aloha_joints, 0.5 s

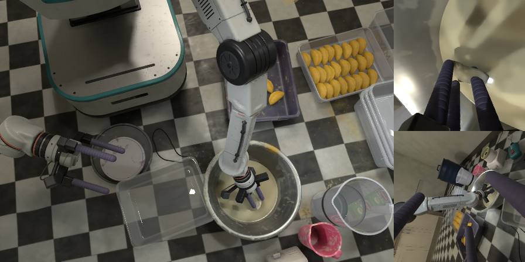R joints 62 67 84 126 106 -12 -18, 540 -49 457, 53 83 -17, 77 -56 -31, 116. L joints 76 15 20 58 24 32 -134, 729 348 67, 59 26 -77, -70 -31 -64, 33. Torso joints 264. Camera 704 123 1193, -25 8 -96, 28 96 0
[1.323, 0.262, 0.342, 1.011, 0.421, 0.559, -2.344, 0.28, 1.081, 1.163, 1.472, 2.197, 1.853, -0.218, -0.322, 1.00, 0.264]

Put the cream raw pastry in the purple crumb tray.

[1.437, 0.285, 0.316, 1.176, 0.384, 0.618, -2.325, 0.28, 1.082, 1.163, 1.471, 2.197, 1.856, -0.218, -0.325, 1.00, 0.264]
